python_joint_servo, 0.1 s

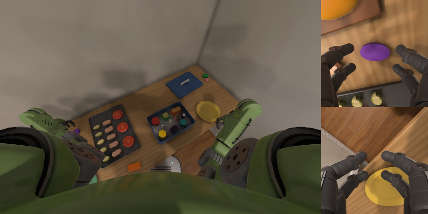R joints 40 -18 44 89 117 152 2, 346 -418 124, 0 0 -100, 27 96 0, 22, tips 18 -19 147, 18 19 147, -18 19 146, -18 -19 146. L joints 62 24 25 43 144 112 -86, 329 659 58, 0 0 -100, 98 21 0, 65, tips 19 41 147, 18 -40 147, -18 -40 147, -18 40 147. Torso joints 751. Base. Head 0 60. Camera 99 2 820, 49 0 -87, 0 -100 0
right.servo_j([0.700, -0.322, 0.769, 1.551, 2.036, 2.655, 0.035])
right.gripper.move(0.022)
right.move_thumb(0.018, -0.019, 0.147)
right.move_index(0.018, 0.019, 0.147)
right.move_middle(-0.018, 0.019, 0.146)
right.move_ring(-0.018, -0.019, 0.146)
left.servo_j([1.077, 0.414, 0.436, 0.745, 2.508, 1.950, -1.499])
left.gripper.move(0.065)
left.move_thumb(0.019, 0.041, 0.147)
left.move_index(0.018, -0.040, 0.147)
left.move_middle(-0.018, -0.040, 0.147)
left.move_ring(-0.018, 0.040, 0.147)
torso.move(0.751)
base.move(0.000, 0.000, 0.000)
head.move(0.001, 1.052)

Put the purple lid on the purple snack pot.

right.move_thumb(0.018, -0.019, 0.146)
left.servo_j([1.073, 0.407, 0.441, 0.751, 2.506, 1.954, -1.498])
left.gripper.move(0.066)
left.move_index(0.018, -0.041, 0.147)
left.move_middle(-0.018, -0.041, 0.147)
left.move_ring(-0.018, 0.041, 0.147)
